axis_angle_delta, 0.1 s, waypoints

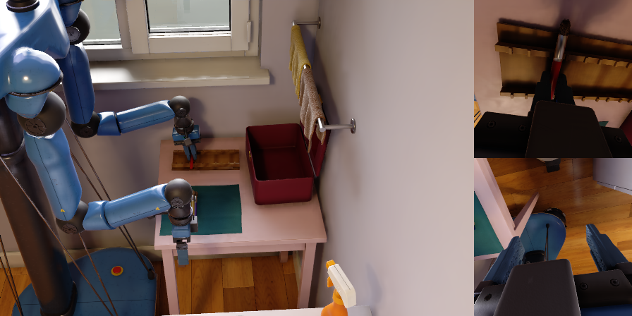R 394 -239 121, 0 0 -100, 0 -100 0, 94. L 409 274 32, 14 -1 -99, 99 -4 14, 10. Base. Camera 495 -1392 1468, 4 75 -66, 100 -5 0

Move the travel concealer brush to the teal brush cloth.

right position: 0.0 0.0 0.0
left position: -0.2 -0.2 2.2; gripper: 0.0
base: 0.1 0.0 0.0
